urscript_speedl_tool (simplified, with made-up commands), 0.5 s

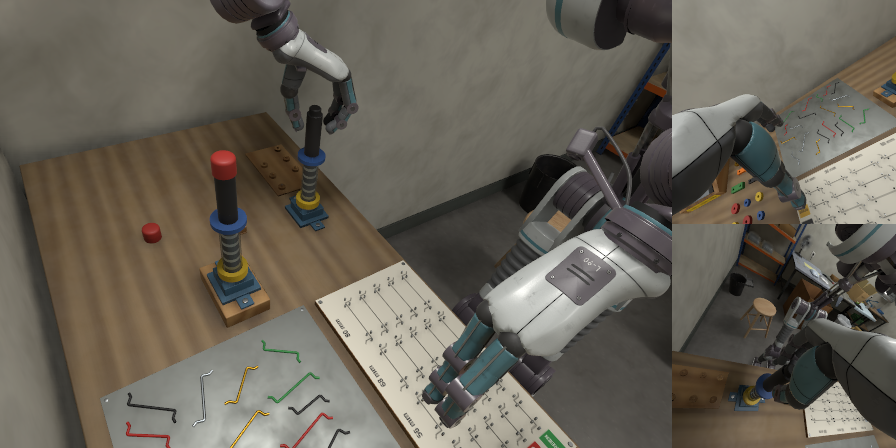R 6 415 695, 0 100 -2, 98 1 22, 37, tips 21 29 153, 34 87 154, 9 87 154. L 202 389 220, 0 100 0, 84 0 55, 119, tips 21 13 152, 30 -130 154, 6 -130 154. Base. Camera 644, 8 69 72, 99 -11 0

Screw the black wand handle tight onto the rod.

right: speedl(in_tool([0.000, 0.000, 0.000, -0.01, -0.01, -1.41]), a=5)
right: rq_move(174)
right: set_thumb([0.000, 0.000, 0.000])
right: set_index([0.000, 0.000, 0.000])
right: set_middle([0.000, 0.000, 0.000])
left: speedl(in_tool([0.000, 0.000, 0.000, 0.00, 0.00, 0.00]), a=5)
left: rq_move(0)
left: set_thumb([0.000, 0.000, 0.000])
left: set_index([0.000, 0.000, 0.000])
left: set_middle([0.000, 0.000, 0.000])
set_base([0.000, 0.000, 0.000])
